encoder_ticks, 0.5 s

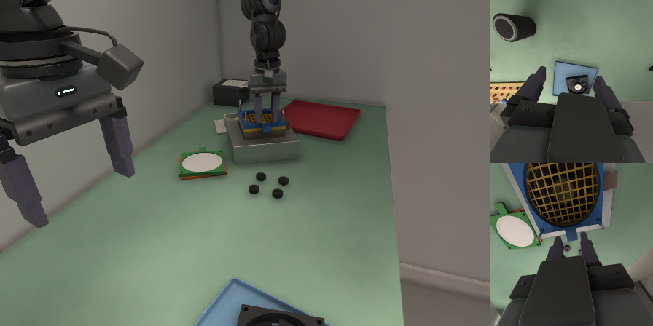R joints 87 34 -129 115 -53 -18 -146, 340 -184 137, 0 1 -100, -75 -66 0, 35. L joints -59 87 43 139 -81 -13 135, 251 390 269, 0 0 -100, 0 -100 0, 94. Torso joints 742. Base. Camera -49 531 453, 47 -73 -50, -84 -54 -2
3038,2438,581,3361,1447,1839,389,35,1378,3033,2535,3627,1131,1896,3584,94,742,0,0,2048

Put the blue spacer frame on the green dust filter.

3001,2425,572,3319,1478,1825,360,35,1378,3033,2535,3627,1131,1896,3584,94,742,0,0,2048
